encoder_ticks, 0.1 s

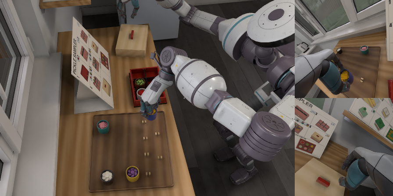R joints 37 68 45 116 58 -105 28, 541 -670 169, 6 -3 -100, 88 -48 6, 27, tips 22 34 153, 30 82 155, 6 82 154. L joints 149 25 -96 112 76 -101 111, 701 -17 137, 0 0 -100, -88 -48 0, 28, tips 21 -24 153, 22 -90 155, 9 -55 79. Torso joints 279. Base. Camera 1027 670 1102, -27 -59 -76, -91 41 0
2464,2824,2558,3364,2709,852,2364,27,22,34,153,30,82,155,6,82,154,3740,2334,959,3317,2912,898,3312,28,21,-24,153,22,-90,155,9,-55,79,279,0,0,2048

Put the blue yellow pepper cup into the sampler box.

2464,2822,2560,3364,2709,852,2363,28,22,34,153,30,82,155,6,83,154,3738,2268,968,3291,2928,884,3350,13,23,-44,149,25,-71,151,9,-55,79,279,0,0,2048
